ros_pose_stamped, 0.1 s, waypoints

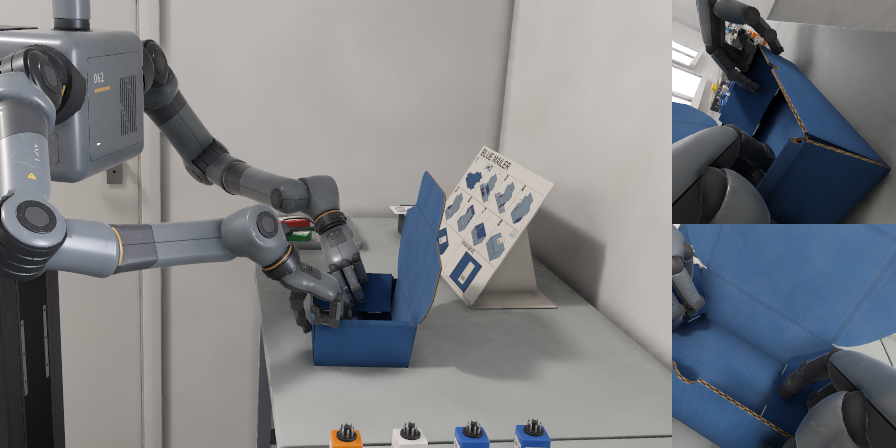R 528 -103 59, 0 18 -98, 97 26 5, 25, tips 23 29 123, 28 97 124, 6 44 74, -13 41 66. L 555 113 39, 42 8 -90, -29 95 -5, 27, tips 16 -26 123, 26 -70 124, 6 -68 123, -14 -44 58. Base. Camera 764 -1369 600, -16 95 -27, 98 18 5
right_pose: {position: {x: 0.5285, y: -0.1031, z: 0.0587}, orientation: {x: -0.605, y: -0.791, z: -0.072, w: 0.053}}
right_gripper: {position: 0.0249}
right_thumb: {thumb_x: 0.0227, thumb_y: 0.0294, thumb_z: 0.1226}
right_index: {index_x: 0.0282, index_y: 0.0973, index_z: 0.1244}
right_middle: {middle_x: 0.0056, middle_y: 0.0443, middle_z: 0.0738}
right_ring: {ring_x: -0.0132, ring_y: 0.0407, ring_z: 0.0663}
left_pose: {position: {x: 0.5547, y: 0.1128, z: 0.0389}, orientation: {x: -0.151, y: 0.964, z: 0.007, w: 0.218}}
left_gripper: {position: 0.0271}
left_thumb: {thumb_x: 0.0162, thumb_y: -0.0257, thumb_z: 0.1228}
left_index: {index_x: 0.0257, index_y: -0.0703, index_z: 0.1236}
left_middle: {middle_x: 0.0056, middle_y: -0.0682, middle_z: 0.1232}
left_ring: {ring_x: -0.0136, ring_y: -0.0436, ring_z: 0.0578}
base: {forward: 0.0000, left: 0.0000, turn_left: 0.000}

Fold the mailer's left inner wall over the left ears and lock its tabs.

right_pose: {position: {x: 0.5265, y: -0.1010, z: 0.0436}, orientation: {x: -0.604, y: -0.792, z: -0.069, w: 0.065}}
right_gripper: {position: 0.0246}
right_thumb: {thumb_x: 0.0227, thumb_y: 0.0303, thumb_z: 0.1224}
right_index: {index_x: 0.0284, index_y: 0.0971, index_z: 0.1245}
right_middle: {middle_x: 0.0056, middle_y: 0.0439, middle_z: 0.0741}
right_ring: {ring_x: -0.0132, ring_y: 0.0405, ring_z: 0.0663}
left_pose: {position: {x: 0.5532, y: 0.1177, z: 0.0143}, orientation: {x: -0.159, y: 0.965, z: -0.004, w: 0.210}}
left_gripper: {position: 0.0129}
left_thumb: {thumb_x: 0.0191, thumb_y: -0.0522, thumb_z: 0.1143}
left_index: {index_x: 0.0247, index_y: -0.0634, index_z: 0.1226}
left_middle: {middle_x: 0.0056, middle_y: -0.0613, middle_z: 0.1212}
left_ring: {ring_x: -0.0136, ring_y: -0.0415, ring_z: 0.0590}
base: {forward: 0.0000, left: 0.0000, turn_left: -0.001}
